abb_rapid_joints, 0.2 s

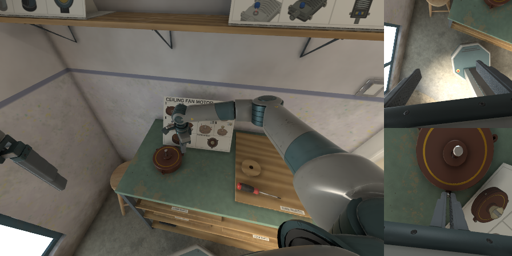R joints 74 27 -95 89 -105 77 -29, 625 -122 924, 0 0 -100, 100 6 0, 8. L joints 102 62 -69 142 -61 104 -95, 357 284 1277, 0 0 -100, 0 -100 0, 128. Torso joints 864. Base. Camera 134 -23 1592, 68 -21 -70, -29 -96 0
T_ROB_R: MoveAbsJ [73.7,26.9,-95.0,88.9,-104.8,77.5,-29.2], vmax, fine, tool0;
T_ROB_R: g_MoveTo 7.8;
T_ROB_L: MoveAbsJ [102.3,61.5,-69.3,141.6,-61.2,104.2,-95.2], vmax, fine, tool0;
T_ROB_L: g_MoveTo 128.0;
Set_torso [864.3];
Set_base [0.0,0.0,0.0];

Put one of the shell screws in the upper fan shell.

T_ROB_R: MoveAbsJ [73.4,26.4,-95.2,88.0,-105.0,77.4,-29.5], vmax, fine, tool0;
T_ROB_R: g_MoveTo 0.4;
Set_base [0.1,-0.1,0.0];
